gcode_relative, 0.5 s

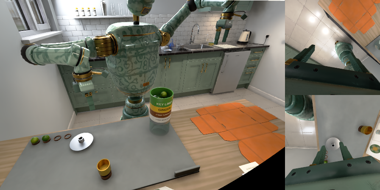R 273 -435 1043, 1 0 -100, 98 -20 1, 44. L 424 392 1232, 0 0 -100, 0 -100 0, 110. Base. Camera 781 -557 1366, -66 55 -51, 64 77 -2

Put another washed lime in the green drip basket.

T1 G91 G1 X-75.2 Y-94.6 Z-25.8 A-3.6 B0.8 C-10.6 S44.3
T2 G91 G1 X-0.3 Y-0.2 Z0.2
